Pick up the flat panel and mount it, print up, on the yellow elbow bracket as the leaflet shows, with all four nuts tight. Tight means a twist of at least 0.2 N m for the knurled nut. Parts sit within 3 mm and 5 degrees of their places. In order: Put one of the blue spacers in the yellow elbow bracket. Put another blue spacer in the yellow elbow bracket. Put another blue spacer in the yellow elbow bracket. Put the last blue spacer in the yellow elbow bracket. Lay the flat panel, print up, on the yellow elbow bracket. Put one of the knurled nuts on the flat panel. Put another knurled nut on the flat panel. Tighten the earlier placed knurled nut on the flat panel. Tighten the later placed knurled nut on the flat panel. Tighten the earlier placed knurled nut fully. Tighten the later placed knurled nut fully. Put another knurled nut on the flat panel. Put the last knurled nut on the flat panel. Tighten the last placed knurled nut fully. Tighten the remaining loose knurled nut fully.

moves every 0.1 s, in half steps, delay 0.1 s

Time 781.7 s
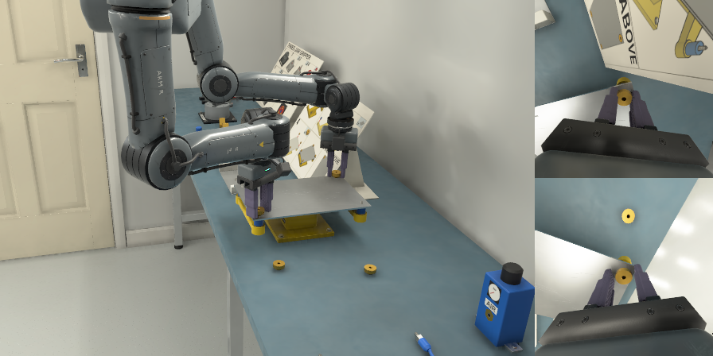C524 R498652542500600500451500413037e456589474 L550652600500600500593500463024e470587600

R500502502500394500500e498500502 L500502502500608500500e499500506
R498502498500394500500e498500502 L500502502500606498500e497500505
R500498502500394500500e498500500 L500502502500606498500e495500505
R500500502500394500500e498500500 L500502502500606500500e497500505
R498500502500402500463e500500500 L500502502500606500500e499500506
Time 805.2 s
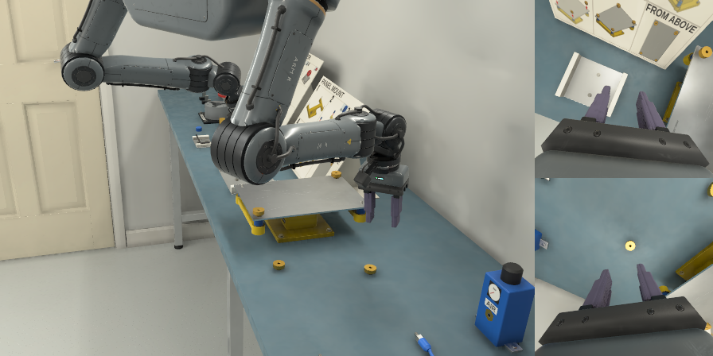C524 R568643520513599506412509547046e494578455 L497637621539589525547505412050e390576583

R554460482520500460500 L513508399503530520500e525490587
R540470486516500469500 L512510395501530518500e541498573
R529480490509500478500 L514510395501532518500e557510554
R513490494504500489500 L514508393501532518500e563522527
R504496499 L514508393501532518500e562530495
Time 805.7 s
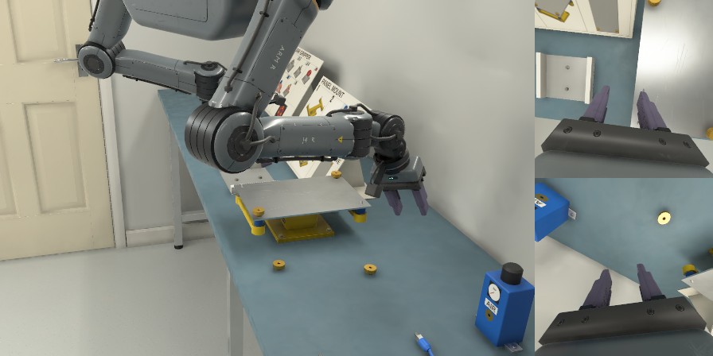C524 R581634515544587521418530550046e485571448 L501640590527595518514514402050e402575606

L514508391499534518500
L516508390496534517500
L516508394496532517500
L512508395496532517500
L512506393496534515500
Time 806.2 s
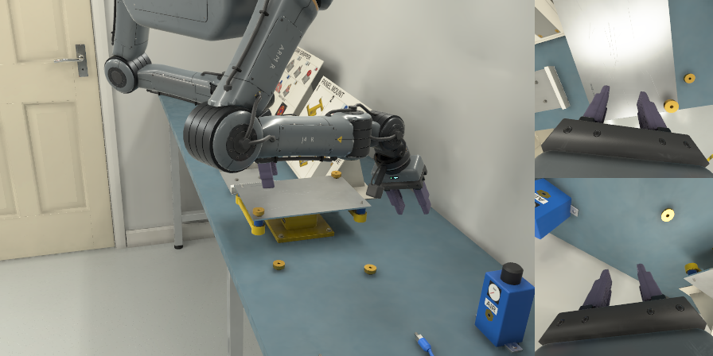C524 R581633515545587522419530550046e485571448 L505642560515598510481513403050e418585595

L514506395496534515500e548524420
L515506397494532515500e547520410
L515508397494532513500e546514414
L510516409494528511500e546506430
R500500500 L509526428493524509500e543502449
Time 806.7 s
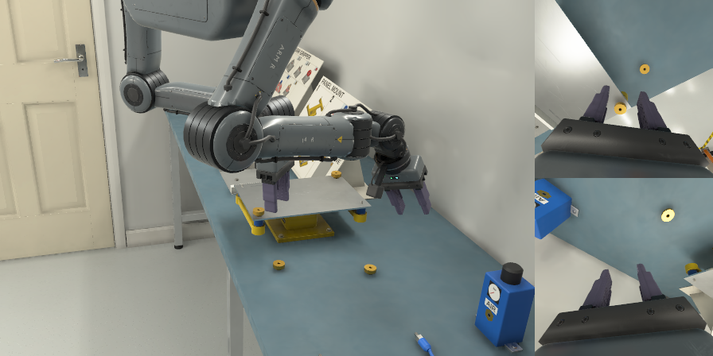C524 R581634515545587521419530550046e485571448 L509644531504600503450504414050e432589573

L505540455497516507500
L503552477498506502500
L501556492498502500500
L500560498
L500564500
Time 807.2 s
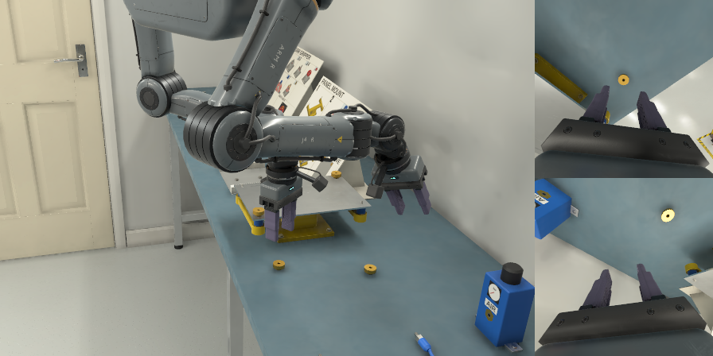C524 R581633515545587522419530550046e485571448 L510656522500600501441500419050e440589573

L500564502
L500556502
L500546500
L502536500
L502528500
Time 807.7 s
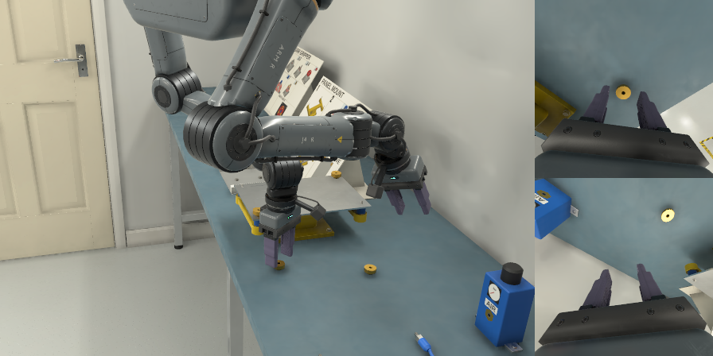C524 R581633515545587522419530550046e485571448 L510672522500600500441500419050e448588578

L500516500
hold
hold
L500500500500500500460
L500500500500500500460
L500500500500500500460
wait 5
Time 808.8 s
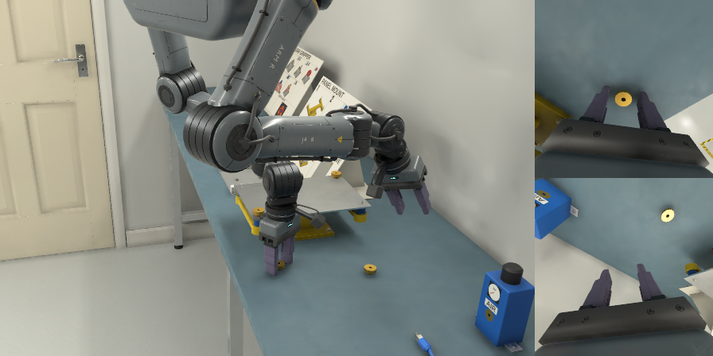C524 R581633515545587522419530550046e485571448 L510676522500600500441500419050e450588578

hold
L500500500500500500460
L500500500500500500473
hold
R498502500498498502504 L500496500
R483510505489490510500 L500480500
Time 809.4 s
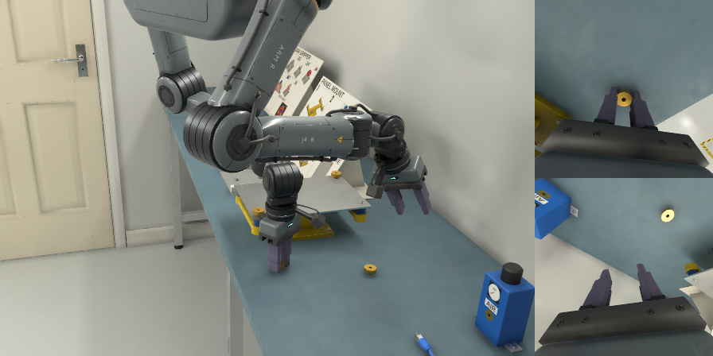C524 R581634515544587522418529550046e486571448 L510676522500600500441500419025e450588578

R465522511481480521500 L500456498
R444538519471468537500 L498430500500496500500
R430548521465460546500 L498408502500490500500
R438552518470466543500 L498398510500472500500
R455554513480476531500 L494400515500452502500
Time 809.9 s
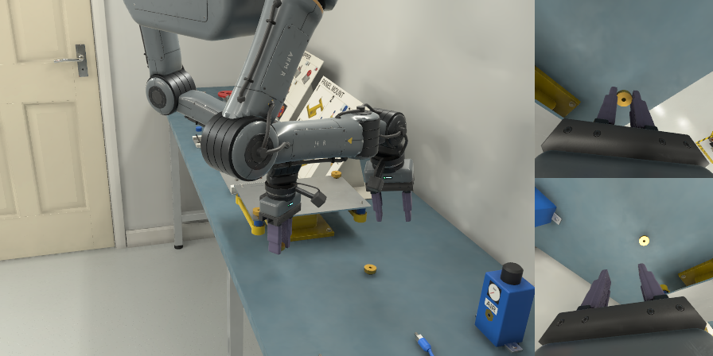C524 R569641518517598509404515524050e492577454 L510661522501600499444500417025e442589576

R473554508489484520500 L489416520502426502500e445500474
R488554502 L487438524502406502500e458498500
R496556503498498502500 L486466528500400502500
R500558500 L486486526500398500500
R500560500 L486498526502398500500
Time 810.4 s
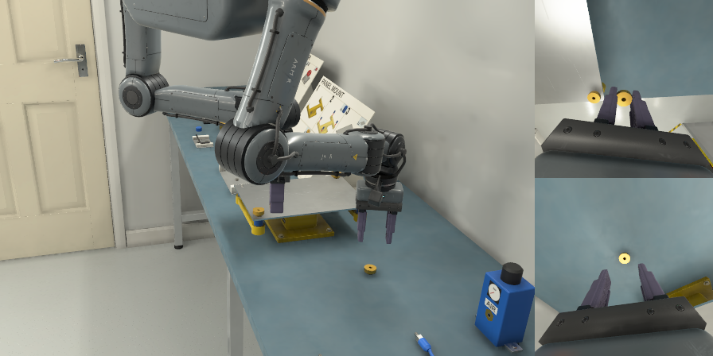C524 R563659520500600500401500510050e498582461 L507641529500600500524500403025e427589573

R500562500e510508511 L486502526500398500500
R500554500e508508513 L488504526500398500500
R498542500e511504506 L486504526500400500500
R502532500e513504504 L486504526500400500500
R500528500e509504505 L488502526500398500500
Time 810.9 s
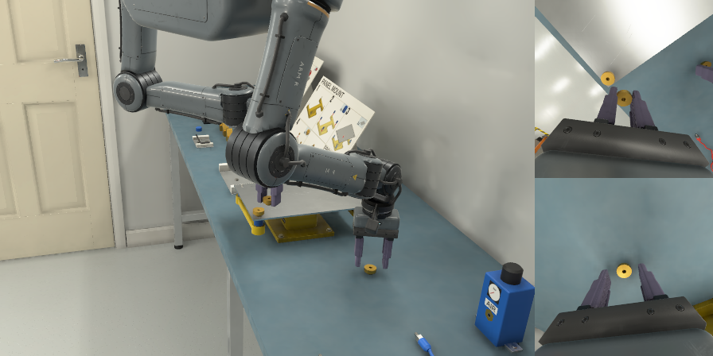C524 R563672520500600500401500510050e501583463 L503641536500600500591500458025e424588579

R498516500e505502503 L488504526500398500500
R500504500e502500500 L486504526500400502500
L486502526500400502500
L486504528500398500500
L488504526500398500500
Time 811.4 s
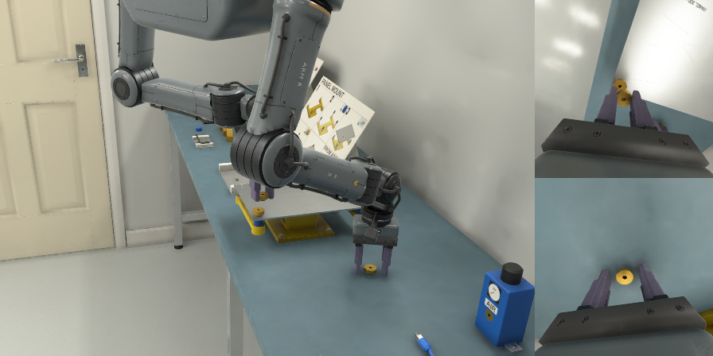C524 R563676520500600500401500510050e502584464 L499642544500600500579500561025e420587587

L486504526500400500500
L486502526500400500500e503496522
L486504526500398502500e505498519
L488504526500400502500e502498516
L486504526500400500500
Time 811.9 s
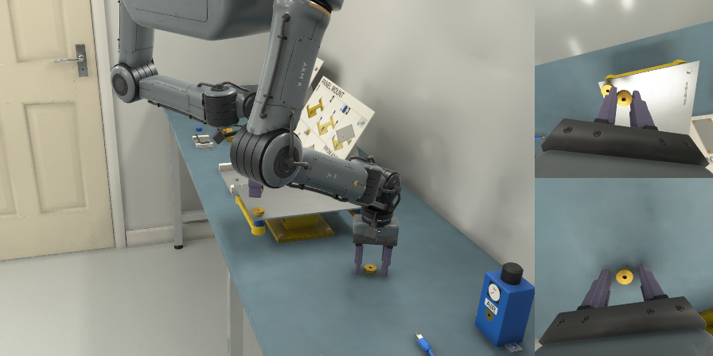C524 R563676520500600500401500510050e502584464 L496643551500600500502500600025e420586590

L486504528500398500500
L486504526500398502500
L488504526500398502500
L488504528502398500500e490496503
L486504526502400500500e477496495
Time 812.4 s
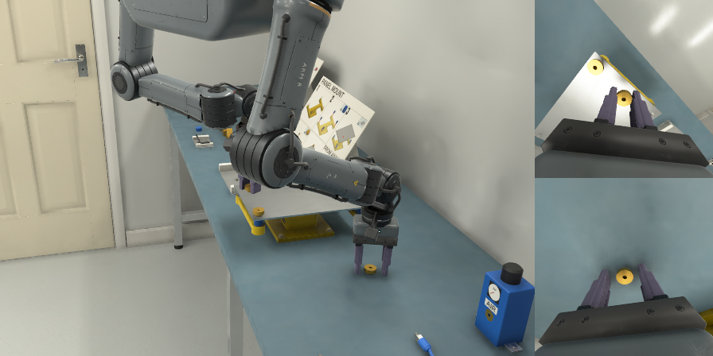C524 R563676520500600500401500510050e502584464 L492644559500600500412500548025e418585593

L486502526500400500500e472496490
L486502526500398500500e472498486
L486504528500398500500e471496484
L486504526500400500500e473498482
L488504526500398500500e475496482
